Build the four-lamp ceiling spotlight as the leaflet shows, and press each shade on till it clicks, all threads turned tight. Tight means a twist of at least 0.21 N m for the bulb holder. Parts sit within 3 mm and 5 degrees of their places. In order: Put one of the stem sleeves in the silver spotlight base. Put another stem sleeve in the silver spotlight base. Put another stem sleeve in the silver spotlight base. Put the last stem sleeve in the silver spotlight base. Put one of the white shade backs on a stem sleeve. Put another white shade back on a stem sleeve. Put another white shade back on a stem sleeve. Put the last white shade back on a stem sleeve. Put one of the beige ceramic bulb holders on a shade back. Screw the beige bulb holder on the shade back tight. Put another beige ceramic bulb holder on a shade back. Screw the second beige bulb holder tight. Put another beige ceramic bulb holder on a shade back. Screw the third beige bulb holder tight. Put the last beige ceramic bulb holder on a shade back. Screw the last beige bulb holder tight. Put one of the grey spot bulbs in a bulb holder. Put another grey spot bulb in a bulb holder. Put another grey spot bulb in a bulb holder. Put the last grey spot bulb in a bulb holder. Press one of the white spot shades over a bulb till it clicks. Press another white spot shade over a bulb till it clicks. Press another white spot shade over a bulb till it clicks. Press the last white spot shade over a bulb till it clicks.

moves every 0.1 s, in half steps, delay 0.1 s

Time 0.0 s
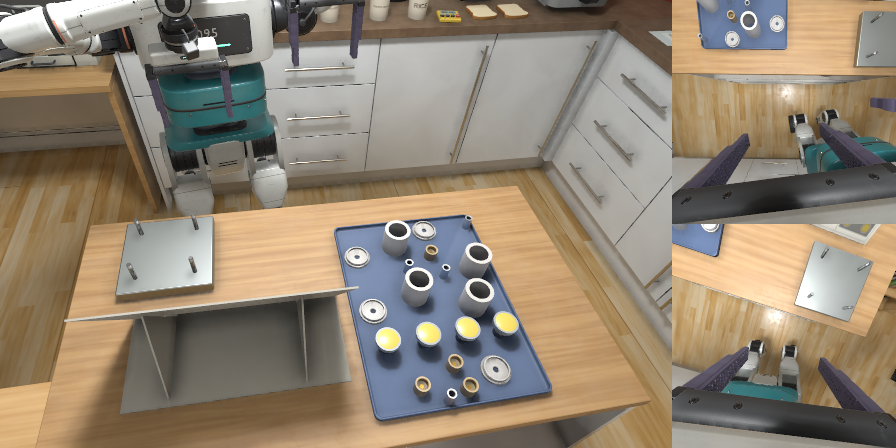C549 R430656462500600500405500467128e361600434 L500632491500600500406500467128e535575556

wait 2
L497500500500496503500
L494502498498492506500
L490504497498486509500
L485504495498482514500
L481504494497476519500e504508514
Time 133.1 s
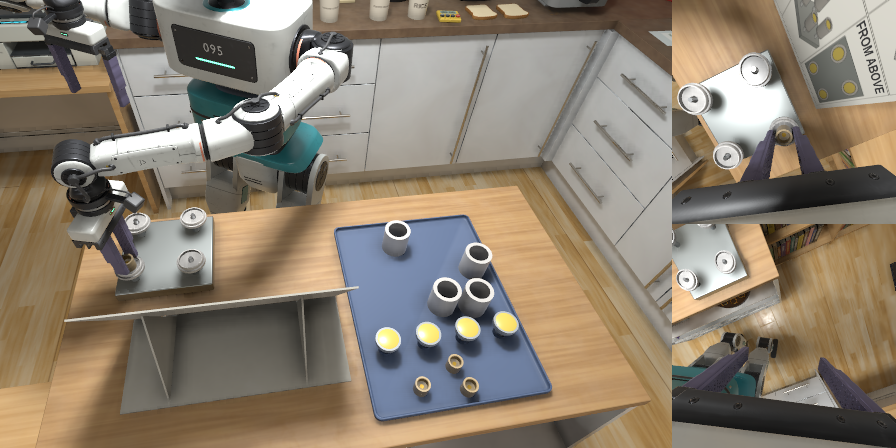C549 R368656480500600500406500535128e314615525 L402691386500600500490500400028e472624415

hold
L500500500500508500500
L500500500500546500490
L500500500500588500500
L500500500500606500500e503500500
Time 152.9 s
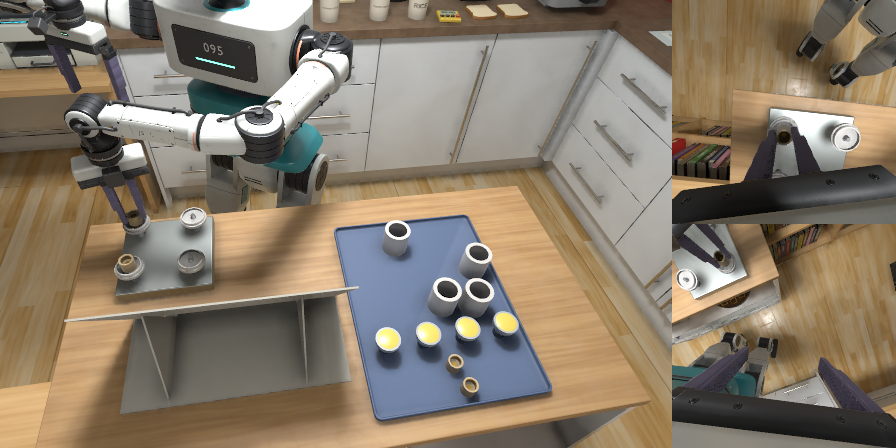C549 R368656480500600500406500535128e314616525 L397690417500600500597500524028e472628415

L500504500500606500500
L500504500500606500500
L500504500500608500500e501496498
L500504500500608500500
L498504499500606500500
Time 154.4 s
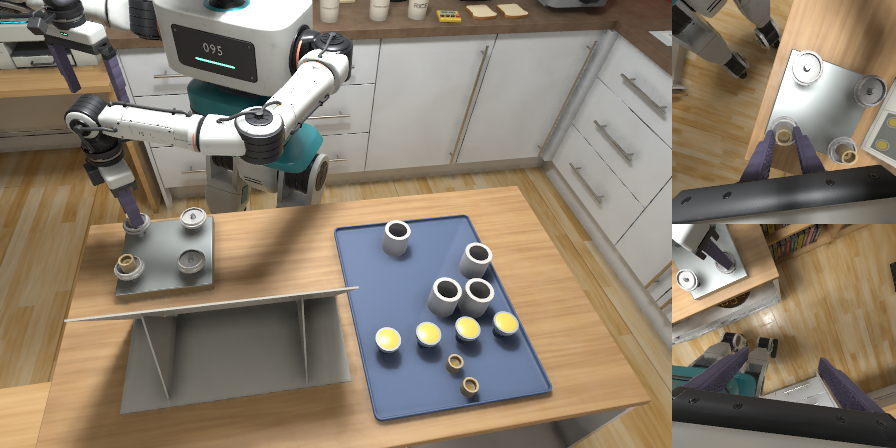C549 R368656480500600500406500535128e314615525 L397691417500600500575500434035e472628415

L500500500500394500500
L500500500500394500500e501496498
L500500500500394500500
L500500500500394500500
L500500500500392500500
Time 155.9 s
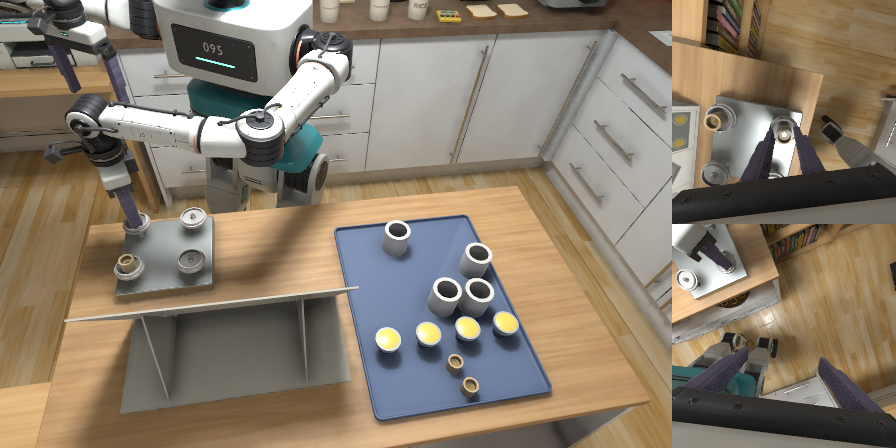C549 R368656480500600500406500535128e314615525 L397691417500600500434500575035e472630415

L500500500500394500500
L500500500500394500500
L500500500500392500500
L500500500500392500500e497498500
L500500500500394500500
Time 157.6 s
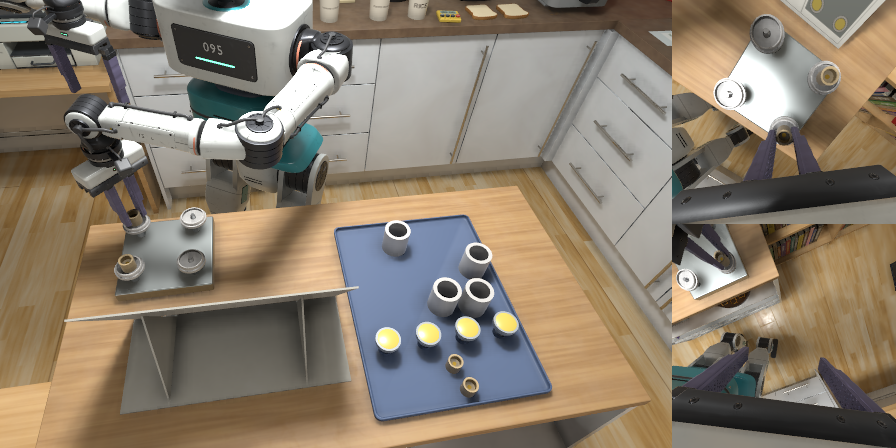C549 R368656480500600500406500535128e314615525 L397690417501600500441500419028e471631415

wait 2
L500500500500546500500
L500500500500590500500
L500500500502606501500e504496498
L500500500502606501500
L500500500500606500500
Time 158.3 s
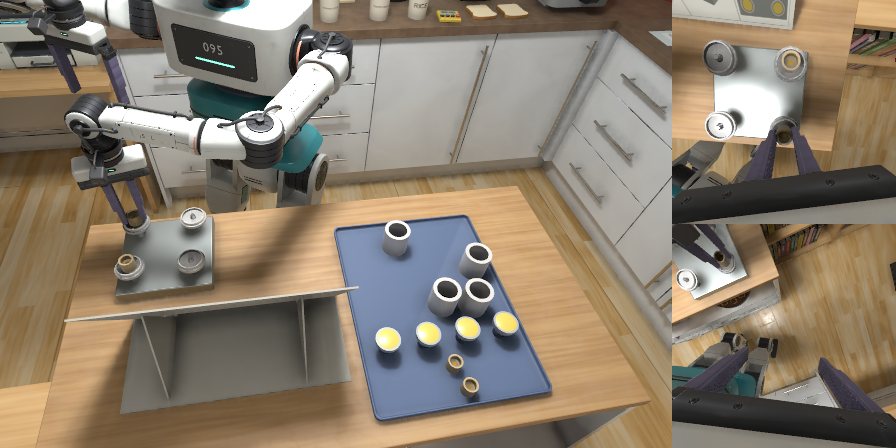C549 R368656480500600500406500535128e314615525 L397691416500600500402500479028e472631415

L500500500500606500500e497494500
L500500500500606500500
L500500500500608500500
L500500500500608500500
L500500500500606500500e500494500
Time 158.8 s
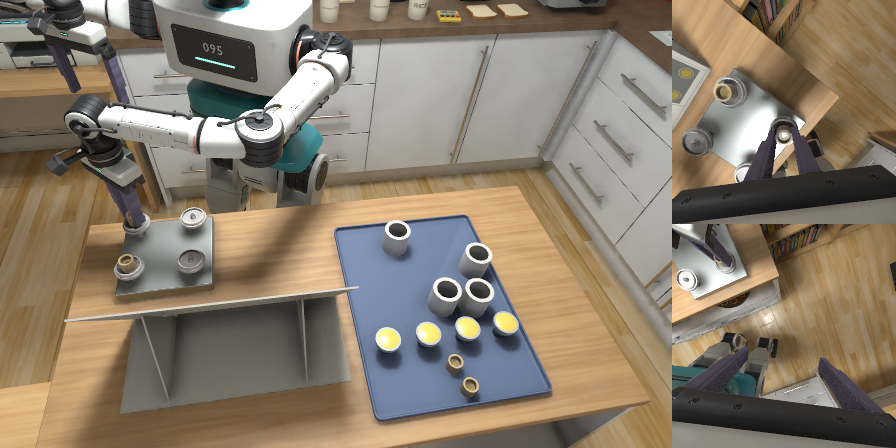C549 R368656480500600500406500535128e314616525 L397691417500600500430500571028e472630415

L500500500500606500500
L500500500500608500500
L500500500500608500500
L500500500500606500500e504494498
L500500500502606501500
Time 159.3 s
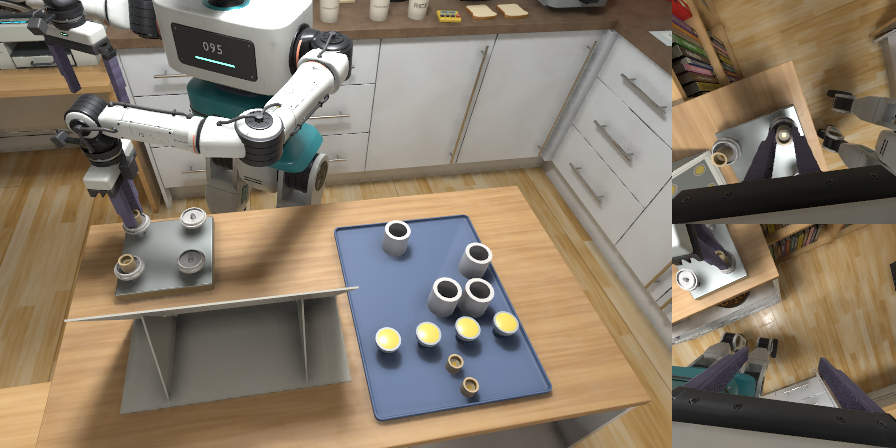C549 R368656480500600500406500535128e314616525 L397691417500600500522500597028e472629415

L500500500500606500500
L501500498500606500500
L501500498500608500500e501492498
L501500498500608500500
L501500498500606500500
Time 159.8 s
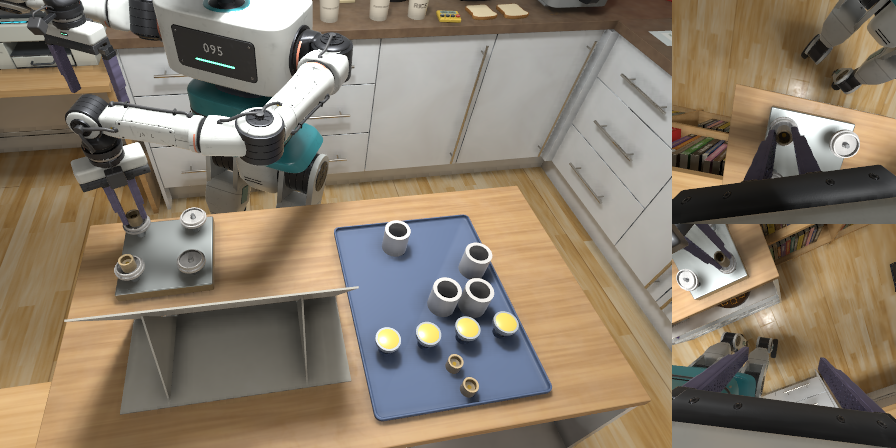C549 R368656480500600500406500535128e314616525 L397691417500600500594500533028e472628414

L501500498500606500500
L500500500500606500500
L500500500500606500500e497496500
L500500500500608500500
L500500500500608500500
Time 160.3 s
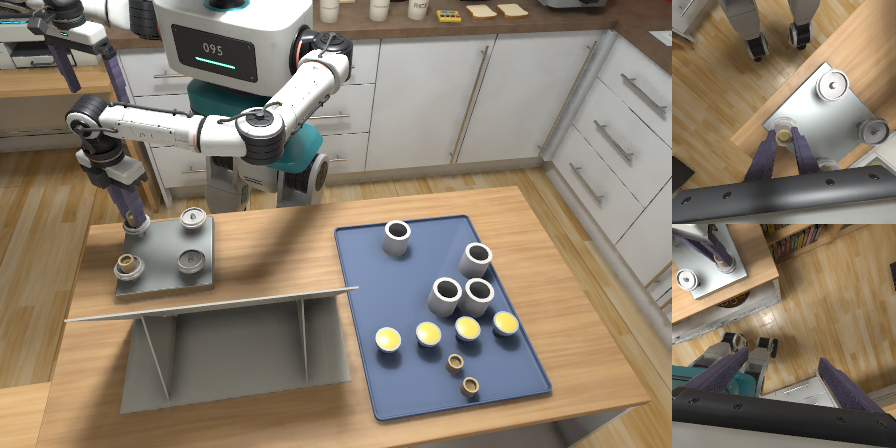C549 R368656480500600500406500535128e314616525 L397691417500600500579500438028e472629414

L500500500500600500510
L500500500500562500507
L500500500500522500500
hold
L500500500500492500500e501492498
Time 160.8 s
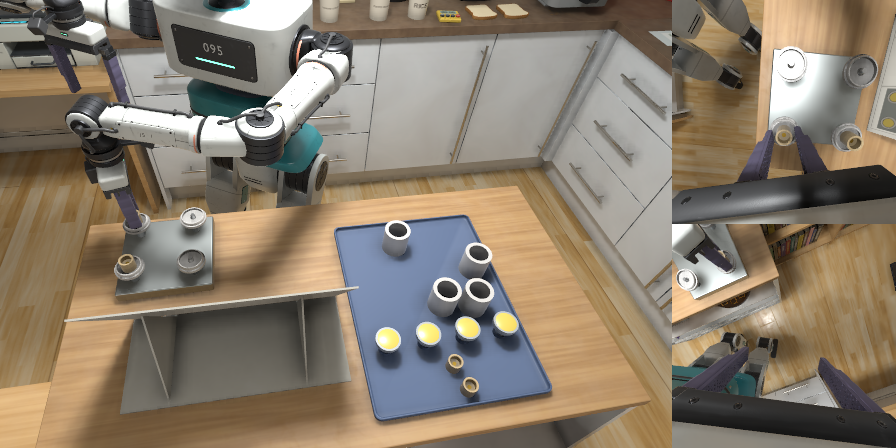C549 R368656480500600500406500535128e314616525 L397691417500600500541500409037e472629414

L500500500500454500500
L500500500500416500500
L500500500500398500500
L500500500500394500500e497500500
L500500500500392500500
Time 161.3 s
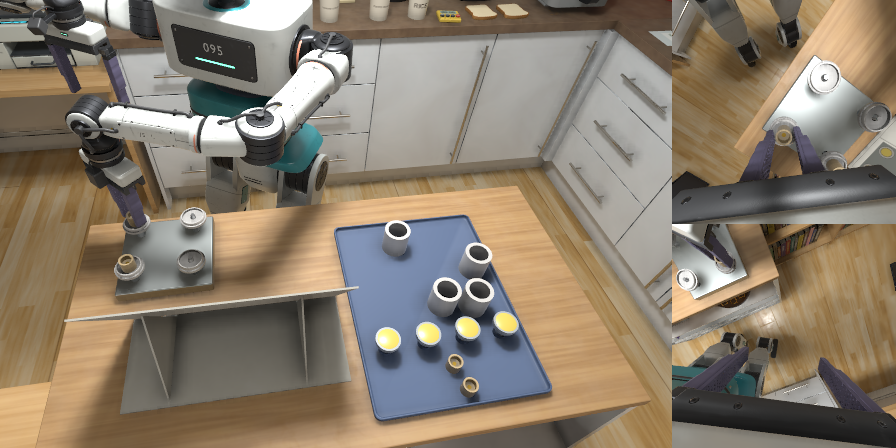C549 R368656480500600500406500535128e314615525 L397691417500600500591500459035e472629414

L500500500500392500500
L500500500500394500500e497500500
L500502500500394500500
L500500500500394500500
L500500500501392498500e497496500
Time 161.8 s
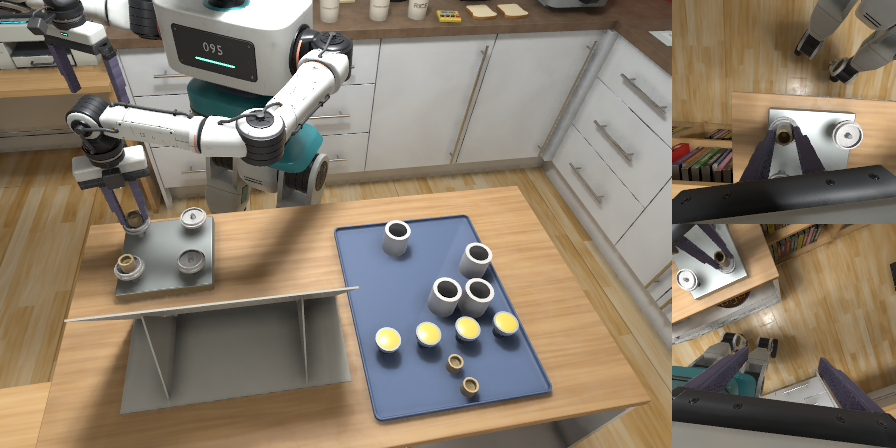C549 R368656480500600500406500535128e314615525 L397691417499600500583500555035e472630414

L500500500501392498500
L500500500500394500500
L500498500500394500500
L500500500500394500500
L500502500500394500500e497498500
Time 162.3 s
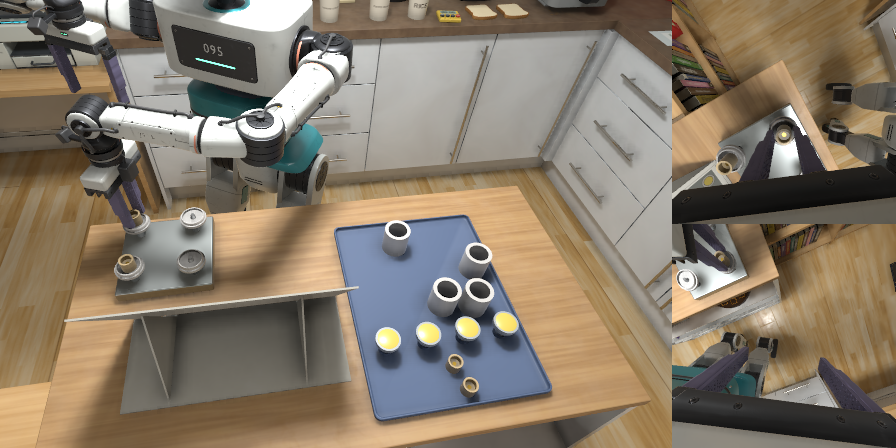C549 R368656480500600500406500535128e314616525 L397691416500600500498500600035e472630414

L500500500500394500500
L500500500500392500500
L502502501501392498500
L500500500500394500500e500498500
L498498499500394500500
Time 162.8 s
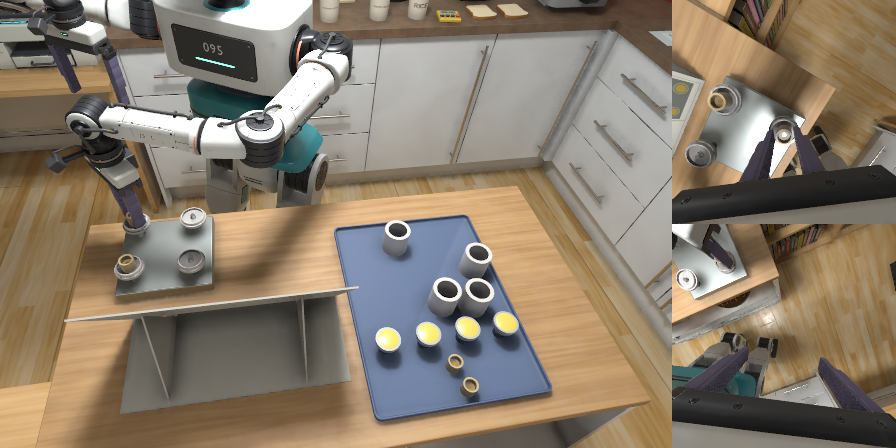C549 R368656480500600500406500535128e314616525 L397691417500600500414500552035e472630415

L500498500500394500500
L500500500500394500500
L500500500500394500500
L500500500500392500500e503502500
L500502500500392500500
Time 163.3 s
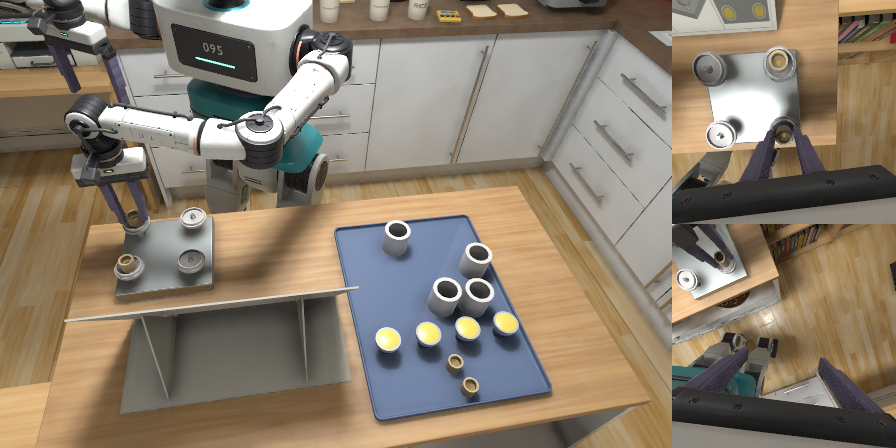C549 R368656480500600500406500535128e314615525 L397691417500600500411500455035e471631415

L500500500500400500500
L500500500500438500500
L500500500
hold
L500500500500500500485
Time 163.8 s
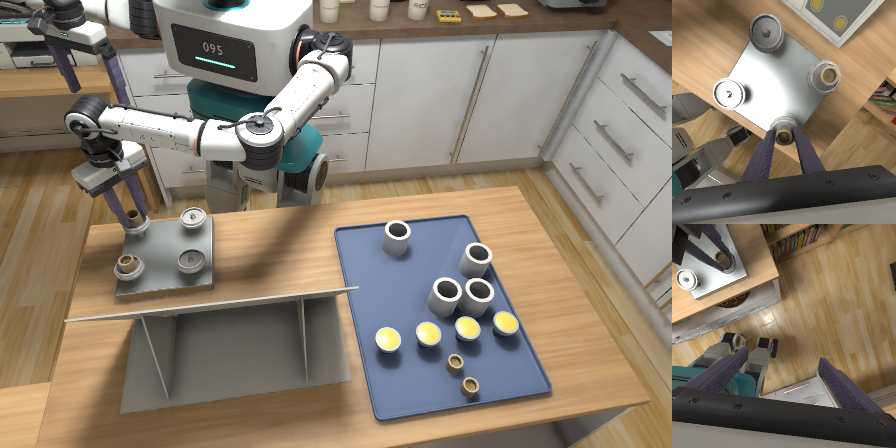C549 R368656480500600500406500535128e314615525 L397691416500600500441500419035e471632415

hold
hold
hold
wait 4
L500500500499544502500e504494498
L500500500499590502500
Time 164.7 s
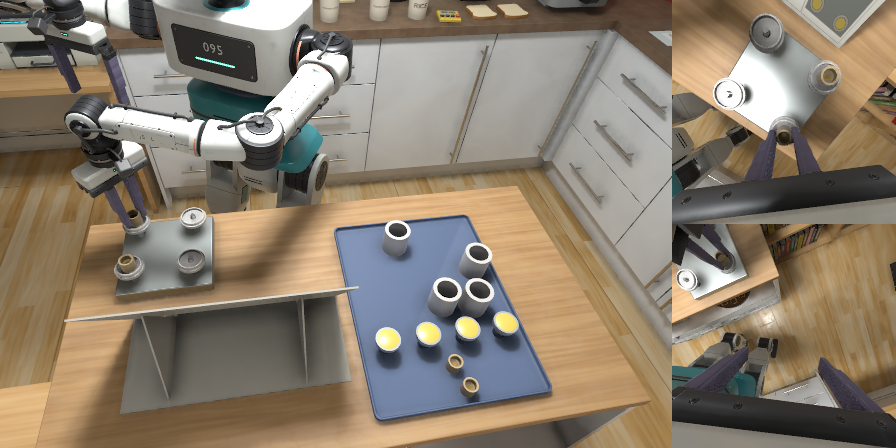C549 R368656480500600500406500535128e314615525 L397691417500600500438500421028e472632415

L500500500500606500500
L500500500500606500500e501492498
L500500500500608500500
L500500500500608500500
L500500500500606500500
